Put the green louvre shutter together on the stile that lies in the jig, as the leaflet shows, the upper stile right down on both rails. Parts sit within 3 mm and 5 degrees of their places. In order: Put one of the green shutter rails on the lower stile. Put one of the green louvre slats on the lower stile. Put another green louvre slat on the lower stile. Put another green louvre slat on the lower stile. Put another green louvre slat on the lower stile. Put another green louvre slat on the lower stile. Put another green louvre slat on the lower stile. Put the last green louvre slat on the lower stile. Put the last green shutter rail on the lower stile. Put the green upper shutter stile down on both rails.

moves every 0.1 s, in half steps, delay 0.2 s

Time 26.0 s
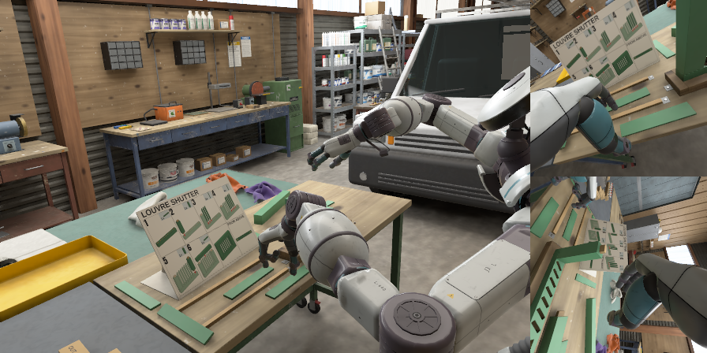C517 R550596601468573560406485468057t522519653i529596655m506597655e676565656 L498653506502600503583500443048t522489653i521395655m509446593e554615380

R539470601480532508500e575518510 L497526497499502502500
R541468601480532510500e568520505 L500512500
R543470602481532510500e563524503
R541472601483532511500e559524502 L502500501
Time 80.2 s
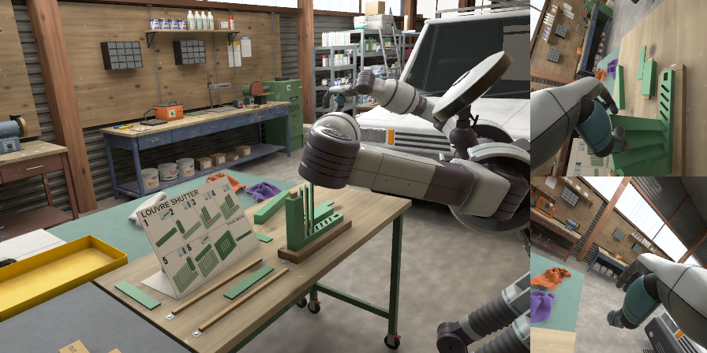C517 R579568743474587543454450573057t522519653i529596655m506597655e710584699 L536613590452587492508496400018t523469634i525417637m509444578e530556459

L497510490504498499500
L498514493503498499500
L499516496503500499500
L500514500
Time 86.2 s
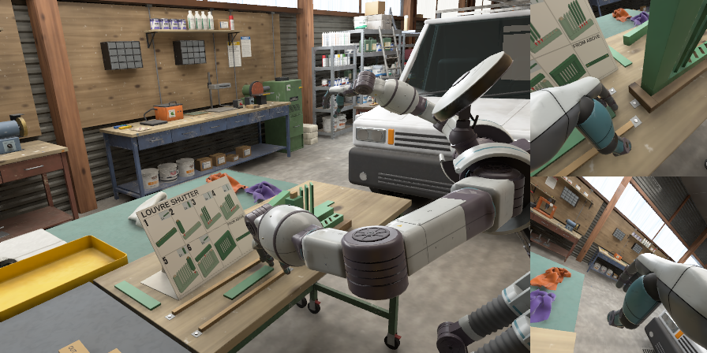C517 R579568743474587543454450573057t522519653i529596655m506597655e710585699 L498667538537593506553484417048t521489653i521395655m509446593e545596414

L476500471e508498490
L475502470e505498493
L475500470
L475500470
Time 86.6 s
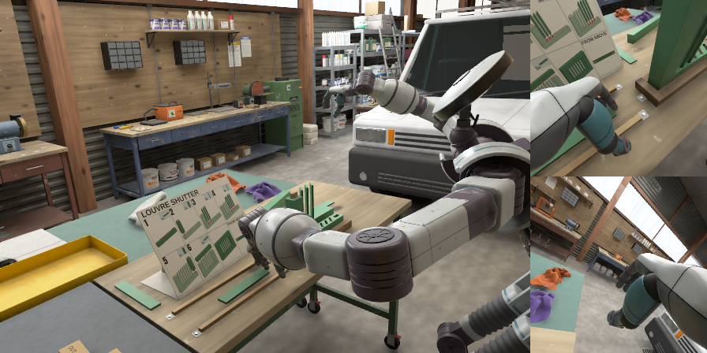C517 R579568742474587543454450573057t522519653i529596655m506597655e710584699 L493667532537593506553484417048t521489653i521395655m509446593e547596412

L475500468
L477500469
L475500470
L475502470
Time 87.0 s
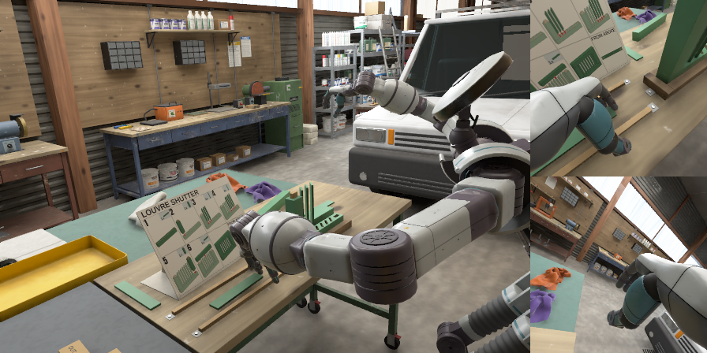C517 R579568742474587543454450573057t522519653i529596655m506597655e710584699 L488667525537593506553484417048t521489653i521395655m509446593e548596410

L475502470
L476500471
L476500471
L476500471e500498500
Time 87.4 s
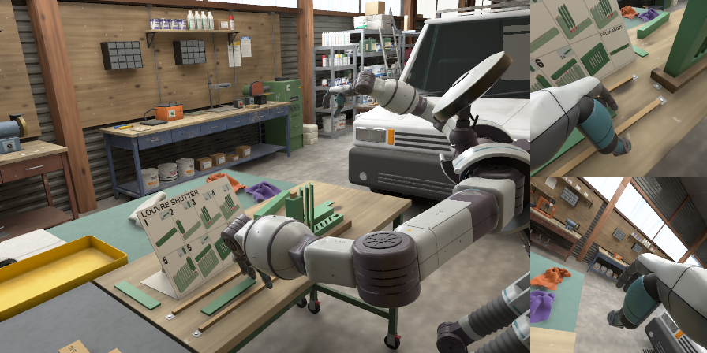C517 R579568743474587543454450573057t522519653i529596655m506597655e710584699 L483667518537593506553484417048t521489653i521395655m509446593e549597409

L475500470e500496500
L475500470e501496498
L475502468e501500498
L475500470e500502500
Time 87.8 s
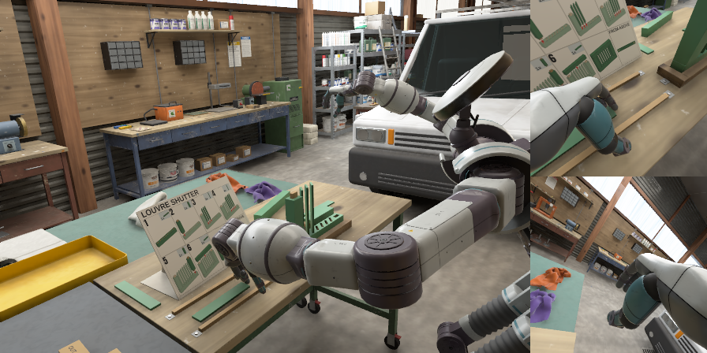C517 R579568742474587543454450573057t522519653i529596655m506597655e710584699 L477667512537593506553484417048t521489653i521395655m509446593e549597408

L476500471
L480502474
L484500479
L491494490
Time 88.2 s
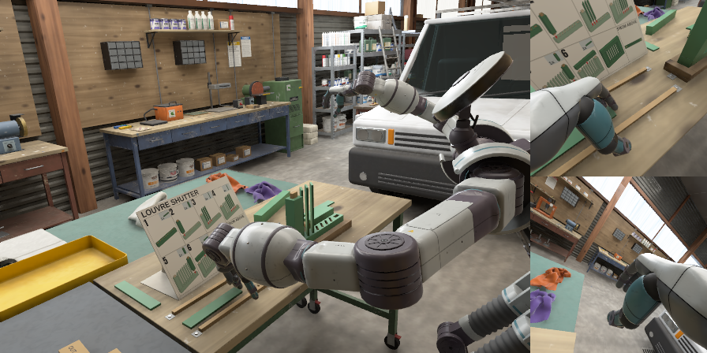C517 R579568742474587543454450573057t522519653i529596655m506597655e710584699 L472668505537593506553484417048t521489653i521395655m509446593e550597408

L496486499
L496472499
L492462493502498501500
L471462475506492500500e501488496
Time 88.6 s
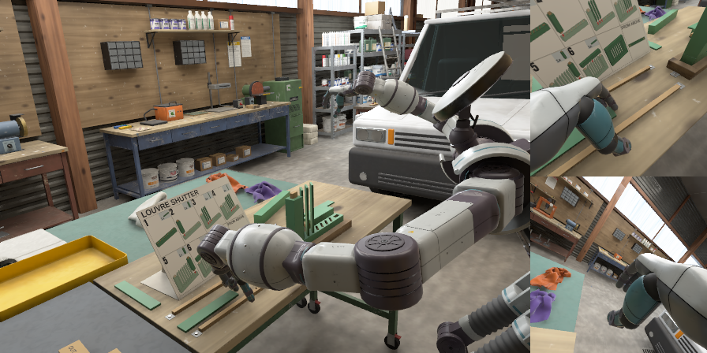C517 R579568742474587543454450573057t522519653i529596655m506597655e710584699 L470666503537593506553484417048t521489653i521395655m509446593e550597408

L448470454509486499500e501492498
L428480439511482500500
L418490431512480502500
L417498428512480502500
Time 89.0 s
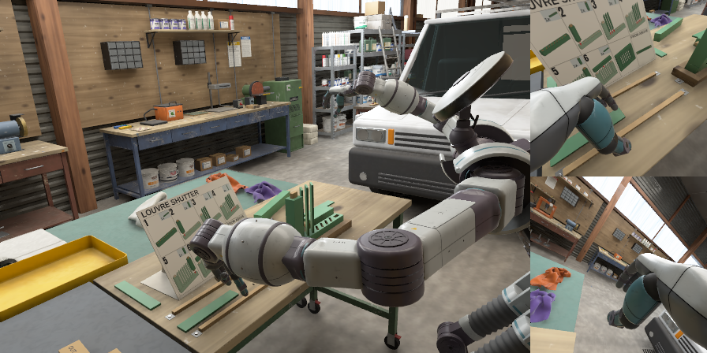C517 R579568743474587543454450573057t522519653i529596655m506597655e710584699 L462658497537592513559488420048t521489653i521395655m509446593e550596408

L417500428512480502500e488508515
L417504428511480504500e487508519
L420510432511480506500e484516522
L435524445509482503500e483522524
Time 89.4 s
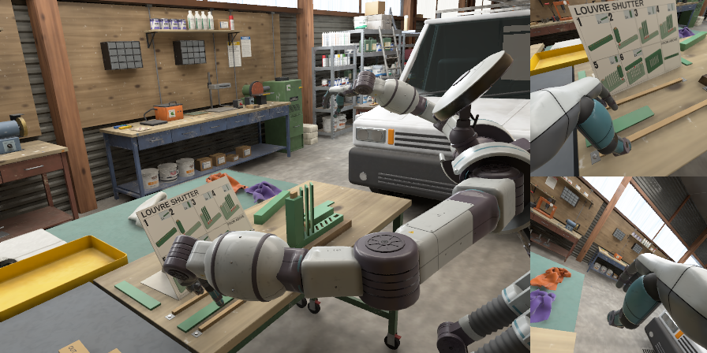C517 R579568742474587543454450573057t522519653i529596655m506597655e710584699 L444657482533590527571495429048t521489653i521395655m509446593e548598411

L451532459508486503500e486522523
L474534478
L492528493
L500518500
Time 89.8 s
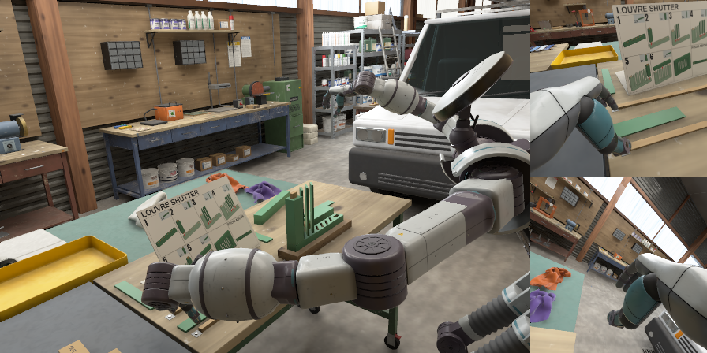C517 R579568742474587543454450573057t522519653i529596655m506597655e710584699 L431662471528589537578501438048t521489653i521395655m509446593e544603416

hold
hold
hold
L500506500t500499499i500502498
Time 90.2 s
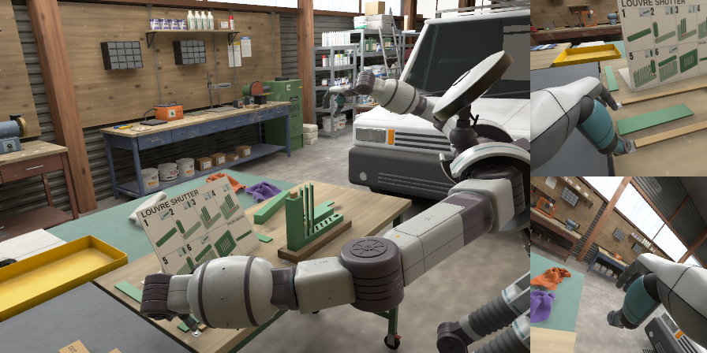C517 R579568743474587543454450573057t522519653i529596655m506597655e710584699 L431665471527589537578502438048t521489653i521395655m509446593e544604416

L502512501t501495494i501505492
L501518503500502500500t502491486i502508487
L501522503t502490482i502508484
L502524505t501495490i501504492
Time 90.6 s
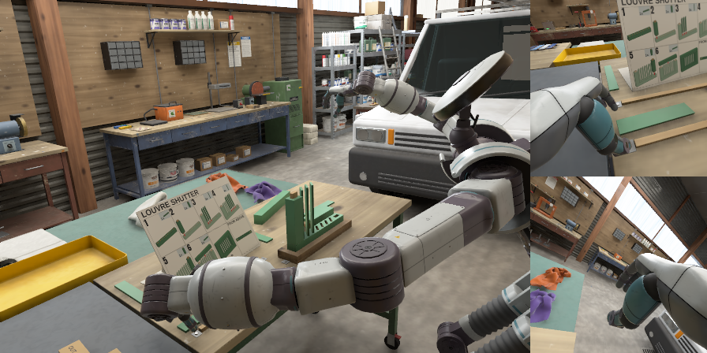C517 R579568742474587543454450573057t522519653i529596655m506597655e710584699 L431666471527589536578501438041t522485649i522401649m509446593e544605417

L504522506t500497494i500501499
L506518506i500501498
L507516505i501502497
L504514506t501500499
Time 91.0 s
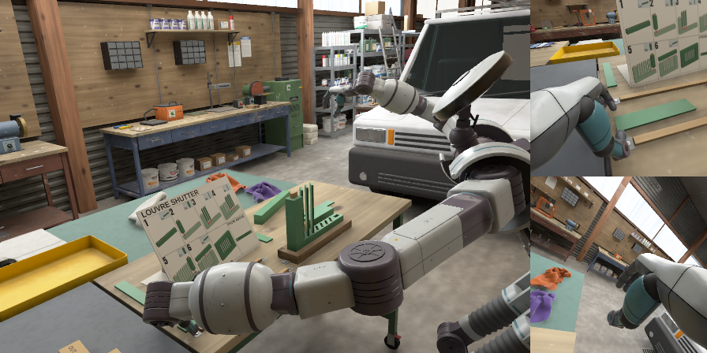C517 R579568743474587543454450573057t522519653i529596655m506597655e710584699 L432671472528589536578501437030t524476635i524406639m509446593e544607417

L502512505
L502510505
L502508505
L503506503
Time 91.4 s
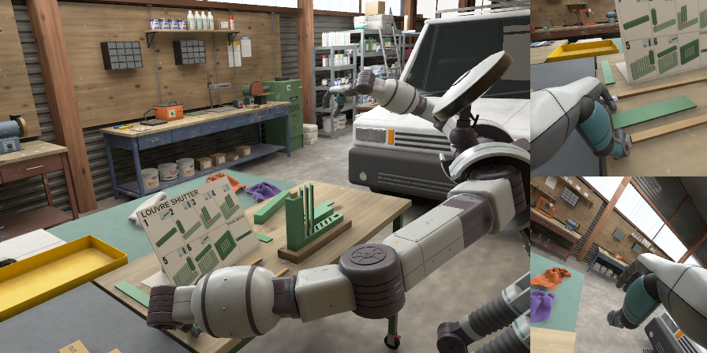C517 R579568742474587543454450573057t522519653i529596655m506597655e710584699 L433674473528589536578501437028t525476633i525408635m509446593e545608417

L503508503
Lt500500501
hold
hold
L501502503t499497501i500504500
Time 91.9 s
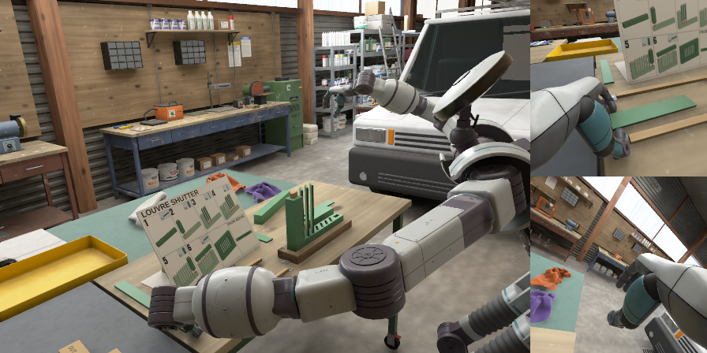C517 R579568742474587543454450573057t522519653i529596655m506597655e710584699 L433674473528589536578501437028t524475633i525408635m509446593e545608417

L501498503t500495500i501505500
Li501505500
Lt500496500i500505500
Li500505500
Lt500498500i501505500
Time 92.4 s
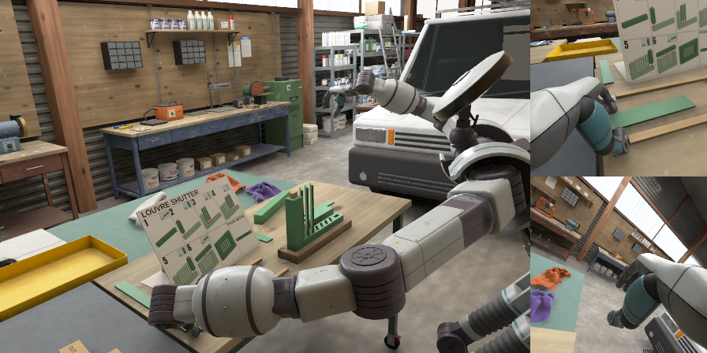C517 R579568743474587543454450573057t522519653i529596655m506597655e710584699 L433674474528589536578501437020t524471633i526414635m509446593e545608416

Lt500502500i500501500
L500500500t500498499i500503499m500500498
L500496500499500502500t500495498i500505498m500501496
L500492500497500503500t500498499i500503499
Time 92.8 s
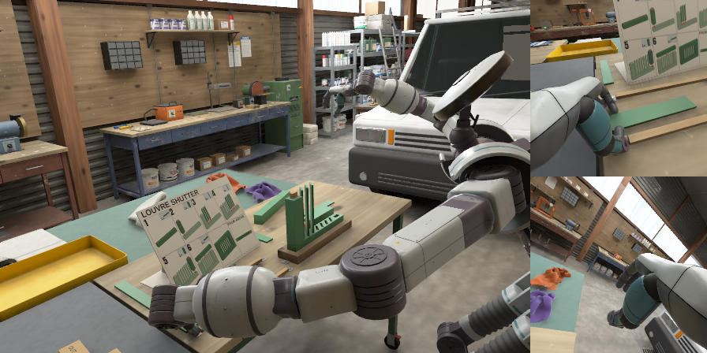C517 R579568743474587543454450573057t522519653i529596655m506597655e710584699 L433674474528589536578501437018t524470634i526417636m509446593e545608416

L502484501494500504500t500496499i501506498m500500496e504480489
L503476503491500507500t500495498m500500496
L503462503485500512500i501507498m500500496
L504452506482500515500m500500496
